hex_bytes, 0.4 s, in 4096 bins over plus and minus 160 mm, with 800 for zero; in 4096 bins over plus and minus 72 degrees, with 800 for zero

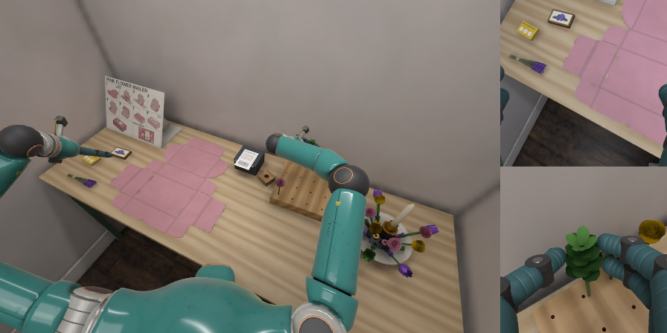R 242 677 685, 69 52 50, 57 3 -82, 28, tips 0 -24 145, 12 19 146, -12 24 146. L -539 512 502, -17 77 62, 97 23 -1, 126, tips 0 75 145, 12 -74 147, -12 -74 147. Base. Camera 898, -1 76 64, 100 2 0

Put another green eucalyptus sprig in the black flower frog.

907C1C5047D37578FFE52800800800800800800800800800800800800800800800000800800800800800800800800800800800800
